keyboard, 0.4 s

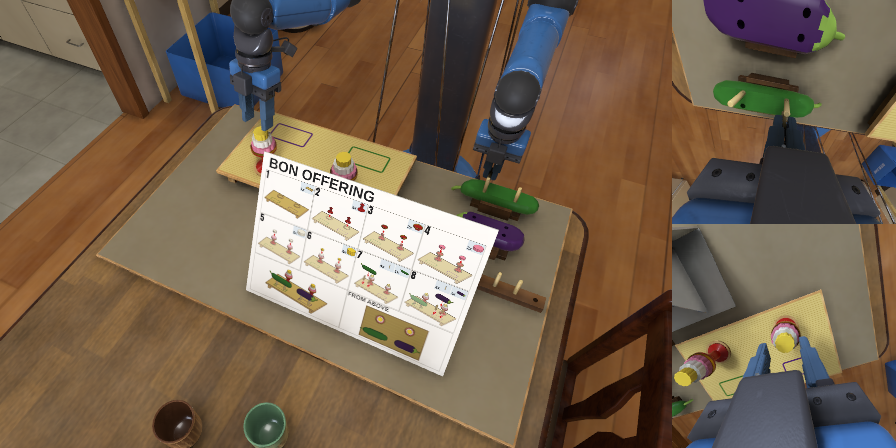R -189 674 790, -10 98 -14, -82 0 58, 43. L 312 768 710, 4 100 9, -90 0 43, 7. Base. Camera 1595, -3 80 60, 100 3 0

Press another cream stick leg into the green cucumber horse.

L> d1 f1 w2 k1 j1 x7
